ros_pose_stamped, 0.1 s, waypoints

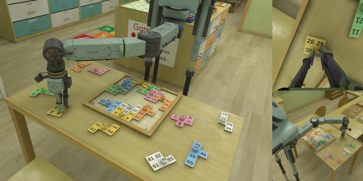R 820 -306 29, 0 0 -100, -95 -31 0, 19. Base. Camera 1390 178 603, -79 -24 -56, -34 94 8
pose: {position: {x: 0.8203, y: -0.3056, z: 0.0286}, orientation: {x: 0.809, y: -0.588, z: -0.001, w: 0.000}}
gripper: {position: 0.0186}
base: {forward: 0.0000, left: 0.0000, turn_left: 0.000}

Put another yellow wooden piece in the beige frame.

pose: {position: {x: 0.8196, y: -0.3047, z: 0.0454}, orientation: {x: 0.809, y: -0.588, z: -0.001, w: 0.000}}
gripper: {position: 0.0127}
base: {forward: -0.0001, left: -0.0003, turn_left: 0.000}
